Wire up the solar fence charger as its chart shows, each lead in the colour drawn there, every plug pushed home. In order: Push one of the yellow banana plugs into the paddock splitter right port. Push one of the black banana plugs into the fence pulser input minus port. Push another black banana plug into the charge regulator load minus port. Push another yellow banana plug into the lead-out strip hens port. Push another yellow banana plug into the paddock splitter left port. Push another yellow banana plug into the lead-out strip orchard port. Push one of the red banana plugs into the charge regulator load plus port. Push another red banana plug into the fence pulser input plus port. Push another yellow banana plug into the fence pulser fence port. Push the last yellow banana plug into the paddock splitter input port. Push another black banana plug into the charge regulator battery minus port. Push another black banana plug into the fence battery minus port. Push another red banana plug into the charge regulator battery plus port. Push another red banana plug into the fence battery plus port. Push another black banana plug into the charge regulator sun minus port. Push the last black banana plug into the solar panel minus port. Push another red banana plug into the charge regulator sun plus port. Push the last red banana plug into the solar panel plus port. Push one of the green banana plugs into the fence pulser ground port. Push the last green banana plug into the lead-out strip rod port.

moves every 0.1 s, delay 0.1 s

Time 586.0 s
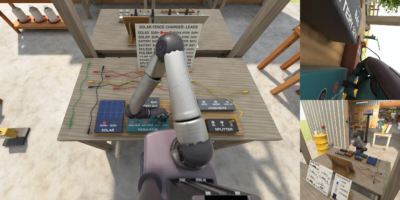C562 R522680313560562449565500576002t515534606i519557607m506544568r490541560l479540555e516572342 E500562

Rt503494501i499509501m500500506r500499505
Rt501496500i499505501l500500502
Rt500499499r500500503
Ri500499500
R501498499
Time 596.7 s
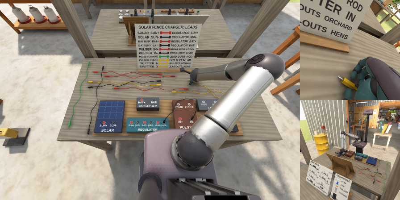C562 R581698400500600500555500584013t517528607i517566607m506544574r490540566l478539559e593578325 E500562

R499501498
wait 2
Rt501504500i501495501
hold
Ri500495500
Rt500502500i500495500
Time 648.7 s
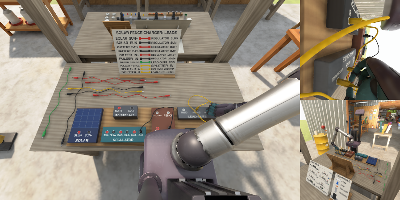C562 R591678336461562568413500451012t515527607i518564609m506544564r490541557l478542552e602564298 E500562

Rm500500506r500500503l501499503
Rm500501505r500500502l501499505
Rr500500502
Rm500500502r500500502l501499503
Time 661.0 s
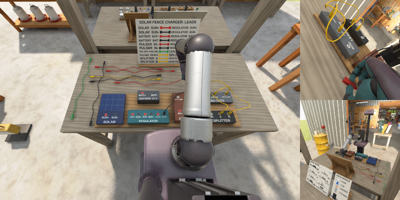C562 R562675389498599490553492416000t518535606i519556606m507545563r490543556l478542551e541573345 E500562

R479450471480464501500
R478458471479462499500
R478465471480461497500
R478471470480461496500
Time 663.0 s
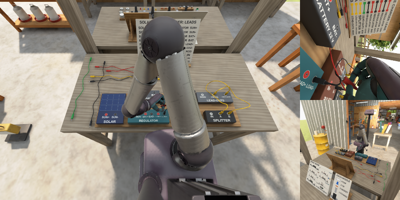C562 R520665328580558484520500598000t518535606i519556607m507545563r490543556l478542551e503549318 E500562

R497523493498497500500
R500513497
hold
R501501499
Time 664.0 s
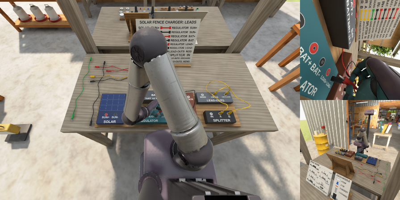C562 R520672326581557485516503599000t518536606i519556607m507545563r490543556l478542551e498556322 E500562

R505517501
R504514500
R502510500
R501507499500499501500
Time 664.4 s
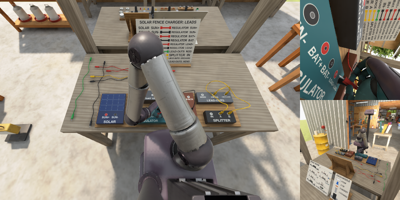C562 R521678327581557485515505599000t518536606i519556607m507545563r490543556l478542551e496560325 E500562

hold
R501502499
hold
hold
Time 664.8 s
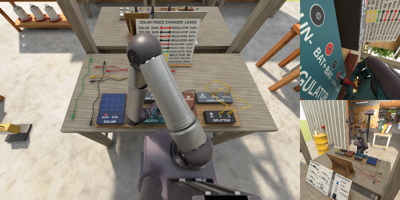C562 R521678327581557485514505599000t517536606i519556607m507545563r490543556l478542551e495561325 E500562

hold
R500501499
R499500498
R498500498
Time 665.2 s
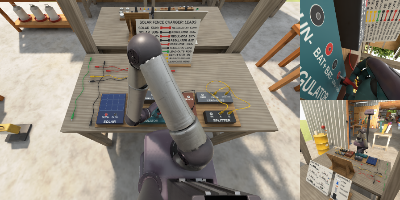C562 R521678327581557485515505599000t517536606i519556607m507545563r490543556l478542551e495561325 E500562

R496500497
R495500497
R495501496
R494501498e498504502
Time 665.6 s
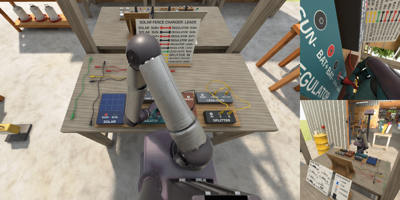C562 R519679326581557485514505599000t518536606i519556607m507545563r490543556l478542551e494561325 E500562

R493500499
R491500501
R491501502500500500500
R490502502
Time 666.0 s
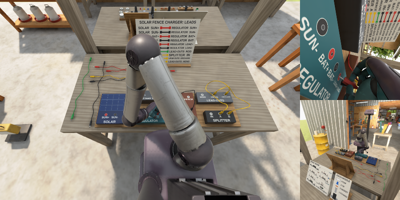C562 R517678327581557485515504599000t517536606i519557608m507545563r490543556l478542551e494561325 E500562

R491503502i505479485
R493503501
hold
hold
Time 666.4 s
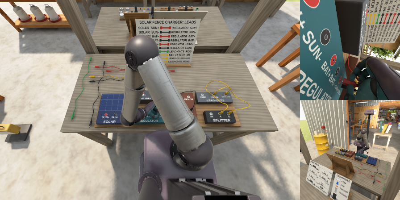C562 R515679327581556485515505599000t517536605i518557608m507545563r490543556l478542551e493563325 E500562

hold
Rt505524484i506476482
hold
hold
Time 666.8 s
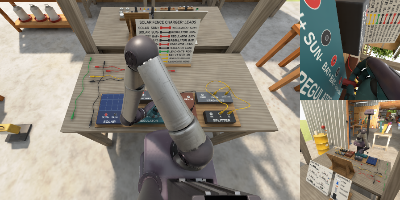C562 R515679327581556485515504599000t516537606i518557608m507545563r490543556l478542551e493563325 E500562

hold
R496501499
R495501499
R496502498
R499504498t505524483i506475481
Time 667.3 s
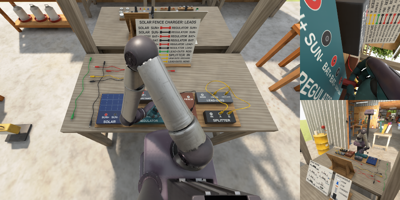C562 R514679327581556485515504599000t516537606i518557609m507545563r490543556l478542551e492563325 E500562

R501506497
R501507497
R500508497
R500509498
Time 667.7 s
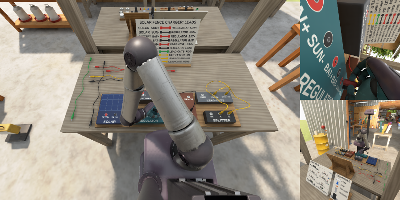C562 R515680327581557486515504599000t514537605i518557609m507545563r490543556l478542551e492564325 E500562

R500509498
R500509498
hold
hold
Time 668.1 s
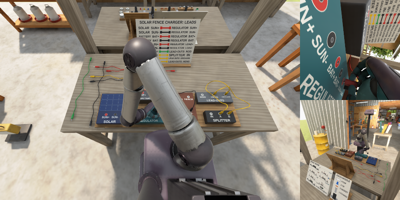C562 R515681327581557486515503599000t512538604i518557609m507545563r490543556l478542551e491565326 E500562

hold
R497507498
R495507498
hold
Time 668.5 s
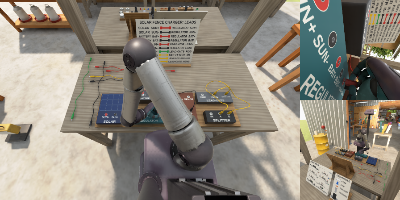C562 R514681327581557486515503599000t512538604i518557609m507545563r490543556l478542551e491565326 E500562

R498507497
R501507497
R503507497
R502506497
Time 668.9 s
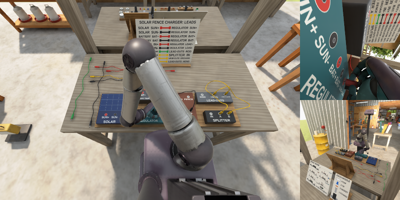C562 R514681327581557486515503599000t512538604i518558609m507545563r490543556l478542551e491565326 E500562

R501506497
R500506497
hold
hold
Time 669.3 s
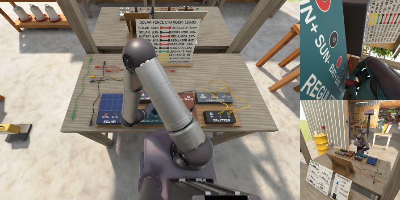C562 R515681327581557486515503599000t512538604i518558609m507545563r490543556l478542551e491565325 E500562

R501500499500500500500
hold
R501500499
hold
R501500499500500500500
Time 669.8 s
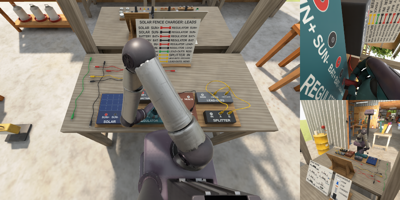C562 R515681327581557486515503599000t513538604i518557609m507545563r490543556l478542551e491564325 E500562

hold
R501500499
hold
hold
R501500499500500500500
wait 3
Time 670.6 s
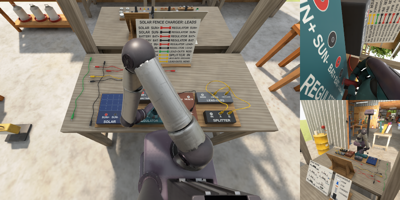C562 R515681327581556486515502599000t513538605i518557609m507545563r490543556l478542551e491564325 E500562

Rt507522486i506476482r500500501
Rt506513493i504485489m500499504r500498502l501498502
Rt504500501i500500497m500498507r500498506l501498506
Rt504492502i499507499m500501507r500499509
Rt504492502i499508499m500500506r500499508l500499503
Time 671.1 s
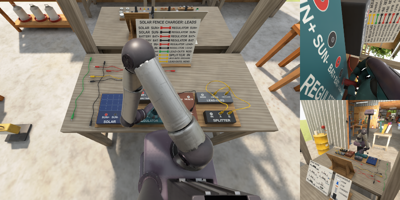C562 R515681327581557486515502599001t515536605i518559608m507544568r490540560l479540555e491564325 E500562

Rt502493501i499507500m500500506r500500506l500500502
Rt501498500i500502500r499500504l500500502
Rt499500500m499500504
R503500499499500501500m499500504l500500502
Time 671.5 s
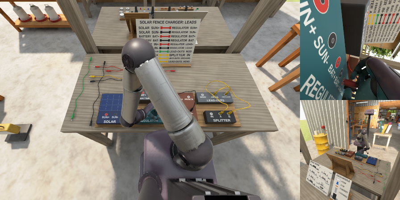C562 R515680327581557487515502599011t518528607i518566607m507543572r490540567l478540558e491564325 E500562

R502498499497500501500m499501505
R502494499
R502489500i500499500
R502486501r501501500
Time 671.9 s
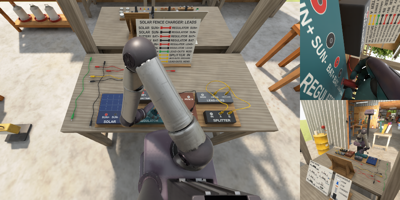C562 R514679327581557485515504599011t517529607i518565608m506544576r489540568l478540560e493562324 E500562

R501486501l501499500
R501489500m501500499r500500499
Rm501500498
R501497499r500500499
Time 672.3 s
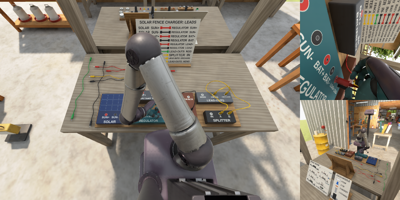C562 R515675327581557485515505599011t517529607i518565608m506544576r490540567l479539560e495558323 E500562

Rr500500499
hold
hold
Rt500505499i500495500
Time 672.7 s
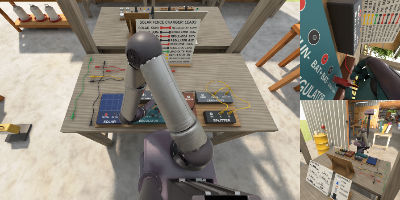C562 R515675327581557485515505599010t517529607i518564607m507544575r490540567l479539559e495558323 E500562

hold
Rt501504500i501495500
Ri501495500
Rt500501500i500495500
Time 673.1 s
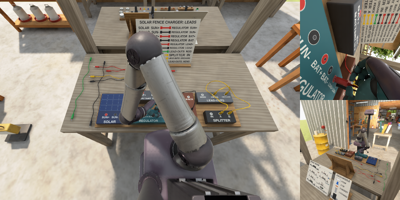C562 R515675327581557485515505599003t517534606i518559608m507544575r490540567l479539559e495558323 E500562

Rt500502500i500495500
Rt500503500i501495500
Rt500499499i500499499
Rt501510494i502490493m500500498r500500498l500501499
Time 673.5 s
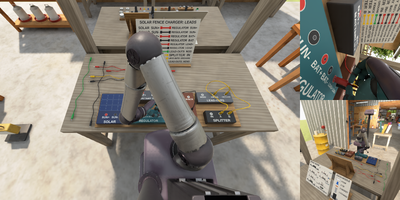C562 R514675327581557485515505599000t518535607i519555609m507544575r490540567l479539559e495558322 E500562

Rt503519487i504483486m500500497r500500497l500500497
Rt503521487i505481486m500500497r500500497l501500497
Rt503522486i505479484m500500497r500500497l501501497
Rt504524484i506477481m500500497r500500497l501501498
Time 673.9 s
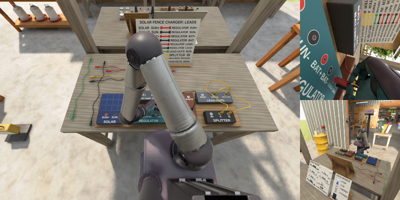C562 R515675327581557485515505599000t518537605i519555608m507544572r490540563l479539557e495558322 E500562

R501500499i506476480m500500497r500500497l500500498
Ri506475480m500500497r500500497l500500498
R501503499t503523484i506474478m500500497l500500498
R501505499i507474478m500500497r500501497l500501498
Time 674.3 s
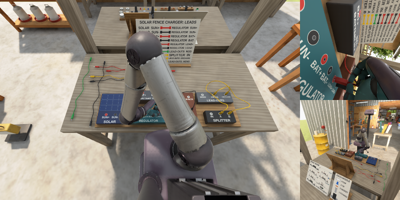C562 R514675328581557485515505599000t518539605i518556610m507544568r490540560l479540554e495558323 E500562

R501507499
R501509500i507473477m500500497r500501498l500501499
R501510500
R500511500
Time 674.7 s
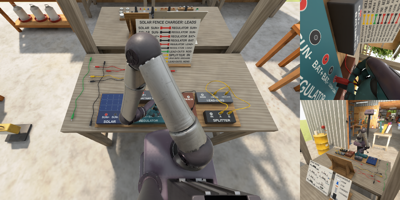C562 R514675328581557486515504599000t517540603i518557610m507544564r490541557l478541552e494559323 E500562

R501511500t505521487m500501499r499501499l500501499
hold
hold
R501510500
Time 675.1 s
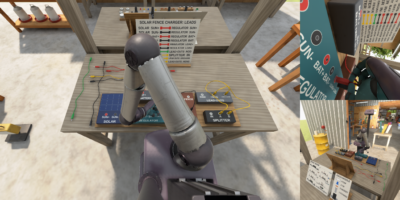C562 R514676328581557486515503599000t516540603i518557610m507545563r490542556l478542551e493560324 E500562

R501510499
R501509498
R501509498
R501507497
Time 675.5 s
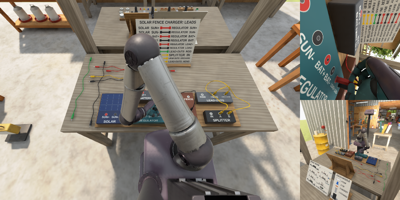C562 R514676328581557486515503599000t516540603i518557610m507545563r490542556l478542551e493560323 E500562

hold
hold
hold
hold
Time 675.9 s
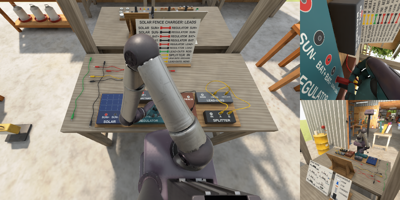C562 R514676327581557486515503599000t516540603i518557610m507545563r490542556l478542551e493560323 E500562

R501506497t502511494i503484490
R502505497t499500500i500499500
R502503497t500498500i500502500
R502502498t500495500i500504500
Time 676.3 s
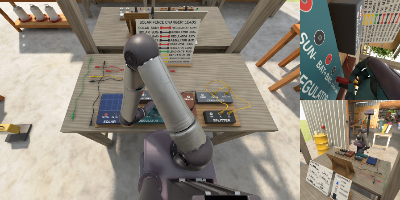C562 R514676327581557486515504599000t516540603i518558610m507545563r490542556l478542551e493560323 E500562

R502501498t500488502i499512499m500499503r500499502l500499501
R502500499t501486504i499512498m500499507r501497503l501498505
Rt501491503i499507498m500498507r500499506l500499503
Rt501498501i500500499m499500506r500500504l501498503
